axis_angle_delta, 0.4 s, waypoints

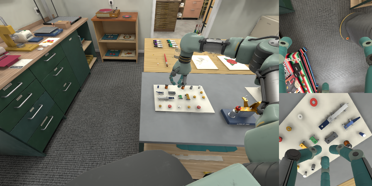R 540 -405 107, -1 0 -100, 100 -2 -1, 19, tips 0 -18 146, 15 9 146, -15 8 147. L 336 443 397, 0 0 -100, 0 -100 0, 142, tips 0 82 147, 71 -41 147, -71 -41 147. Base. Head -18 45. Camera 102 -25 565, 67 -22 -71, -31 -95 0

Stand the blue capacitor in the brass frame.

right position: 9.3 7.3 -3.3; rotation: 0.01 -0.03 -1.00 16.9; gripper: 1.9; thumb: 0.0 0.0 0.0; index: 0.0 0.0 0.0; middle: 0.0 0.0 0.0
left position: 0.0 0.1 0.0; rotation: -0.52 -0.84 0.14 0.1
base: 0.0 0.0 0.0
head: 0.1 0.0
